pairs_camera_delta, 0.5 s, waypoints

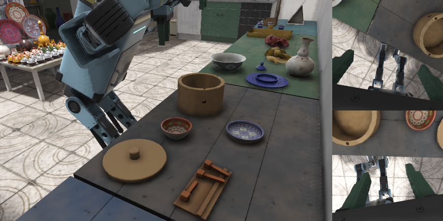R -7 -263 897, 1 88 48, -23 47 -85, 60. L 173 -492 1130, 1 88 47, -23 46 -85, 110. Base. Camera 514, -1 -88 -48

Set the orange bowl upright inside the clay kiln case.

R: position x=+16 y=+124 z=-11 rotation rx=+0.0 ry=+0.0 rz=-0.1 | L: position x=+0 y=-1 z=+0 rotation rx=+0.2 ry=+0.2 rz=-0.2 | base forward=+0 left=+0 turn_left=+0.0
